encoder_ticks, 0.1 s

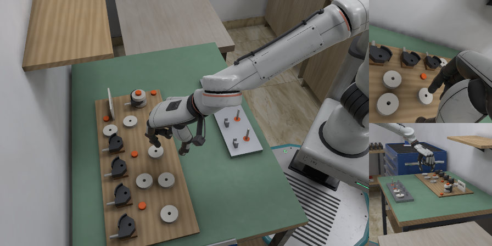R joints 39 11 105 -49 46 50, 485 -437 105, -1 0 -100, 21 -98 0, 35, tips 21 28 176, 22 106 178, 9 62 105, -14 57 93, -30 56 84. Torso joints 384. Base. Camera 889 -112 827, -53 -36 -77, -55 84 -1
2495,2171,3248,1494,2574,2617,35,21,28,176,22,106,178,9,62,105,-14,57,93,-30,56,84,384,0,0,2048

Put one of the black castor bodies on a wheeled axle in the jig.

2447,2240,3159,1467,2634,2660,35,21,28,176,21,106,178,9,62,106,-14,57,93,-30,56,85,384,0,0,2048
